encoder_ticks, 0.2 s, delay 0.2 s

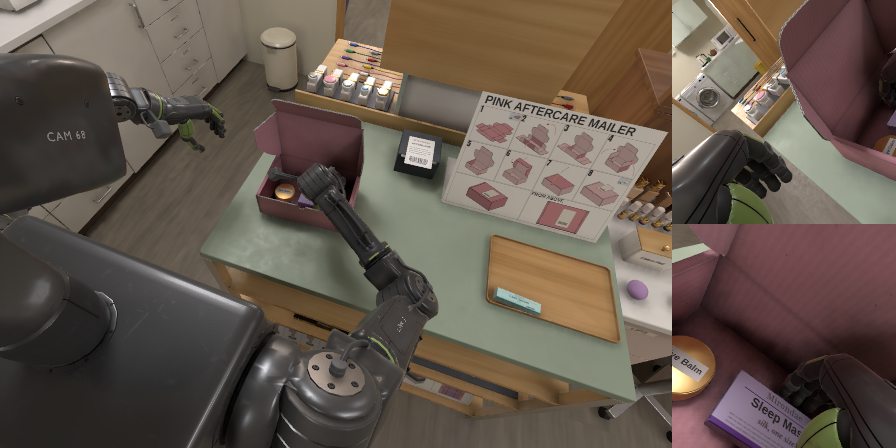R joints 47 17 -60 93 19 -80 53, 535 -28 869, 1 0 -100, 99 10 1, 65, tips 15 7 124, 21 87 125, 4 87 126, -13 87 121, -28 89 109. L joints 35 55 -22 124 55 -76 23, 479 236 1034, 17 -7 -98, -92 36 -18, 42, tips 15 -19 124, 21 -76 125, 4 -75 125, -13 -75 122, -27 -78 110. Torso joints 456. Base. Camera 23 -218 1580, 53 15 -83, 35 -94 5
2583,2246,1363,3110,2266,1138,2654,65,15,7,124,21,87,125,4,87,126,-13,87,121,-28,89,109,2442,2669,1798,3455,2670,1185,2305,42,15,-19,124,21,-76,125,4,-75,125,-13,-75,122,-27,-78,110,456,0,0,2048

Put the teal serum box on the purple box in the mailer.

2617,2257,1396,3185,2305,1047,2647,54,15,12,124,21,81,125,4,82,126,-13,82,121,-28,85,109,2441,2669,1798,3455,2670,1185,2305,42,15,-18,124,21,-76,125,4,-74,126,-13,-75,122,-27,-78,110,456,0,0,2048
